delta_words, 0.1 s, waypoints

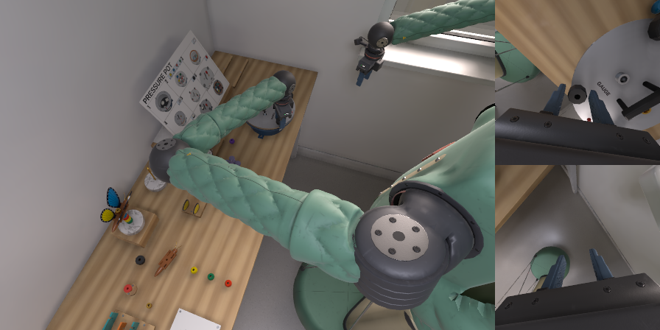R 448 897 927, 0 100 0, 71 1 71, 45. L 95 956 766, 0 100 0, -27 0 96, 44. Base. Camera 1073, -4 86 50, 100 4 0

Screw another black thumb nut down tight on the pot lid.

R away 1 tipaway 0 L near 1 ccw 10 B500500500
